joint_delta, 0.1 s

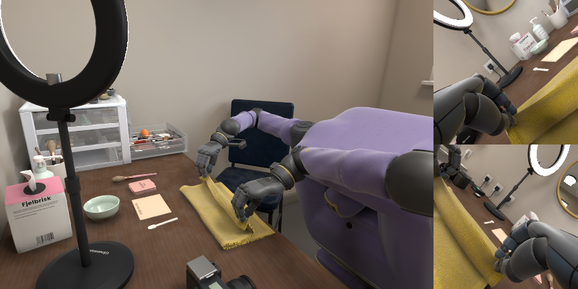R joints 102 97 -73 137 68 -38 32, 547 -335 58, 36 14 -92, 86 33 38, 0, tips 18 31 106, 26 45 106, 7 45 106. L joints 133 3 -100 114 48 -93 111, 570 -62 60, 38 -3 -92, -92 6 -38, 0, tips 17 -32 106, 26 -44 107, 7 -44 107. Torso joints 62. Camera 894 401 420, -45 -84 -30, -88 47 1

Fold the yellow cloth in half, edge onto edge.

R532429551446559393486500t502531485i500481488m500489495 L517516530450547536437500t505467483i500520487m500512493
